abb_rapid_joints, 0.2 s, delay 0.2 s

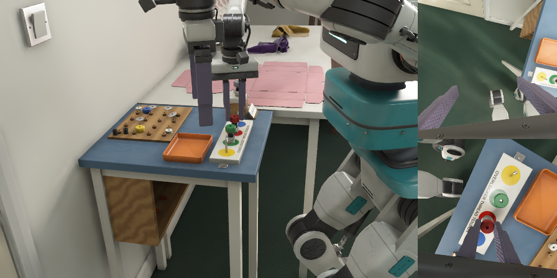R joints 114 48 -120 127 -84 71 165, 356 -190 72, 0 0 -100, 100 -3 0, 28. L joints 118 33 -99 87 -67 98 -126, 480 166 258, 0 0 -100, 0 -100 0, 128. Torso joints 281. Base. Camera 544 917 561, -9 -89 -45, -99 12 -4
T_ROB_R: MoveAbsJ [113.8,47.7,-120.1,126.5,-84.1,71.0,165.5], vmax, fine, tool0;
T_ROB_R: g_MoveTo 28.3;
T_ROB_L: MoveAbsJ [117.5,33.1,-98.5,87.1,-67.4,98.0,-126.2], vmax, fine, tool0;
T_ROB_L: g_MoveTo 128.0;
Set_torso [280.6];
Set_base [0.0,0.0,0.0];

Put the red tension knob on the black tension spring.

T_ROB_R: MoveAbsJ [113.4,47.5,-120.3,126.3,-84.5,70.7,165.8], vmax, fine, tool0;
T_ROB_R: g_MoveTo 43.3;
T_ROB_L: MoveAbsJ [117.5,33.1,-98.5,87.0,-67.4,98.0,-126.2], vmax, fine, tool0;
